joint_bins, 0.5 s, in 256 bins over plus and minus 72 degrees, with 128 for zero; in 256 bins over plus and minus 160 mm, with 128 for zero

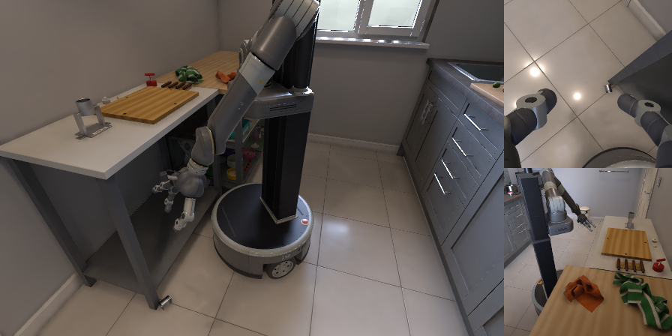R joints -86 60 -40 120 147 14 -5, 485 345 723, 53 6 -85, 17 -99 3, 70, tips 0 -48 176, 30 124 158, 0 45 178, -30 125 156. Torso joints 728. Base. Camera 479 989 1315, -32 -76 -56, -93 38 1

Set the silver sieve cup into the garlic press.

128 128 128 128 128 128 128 117 128 128 128 128 128 128 128 128 128 128 128 128 93 128 128 128
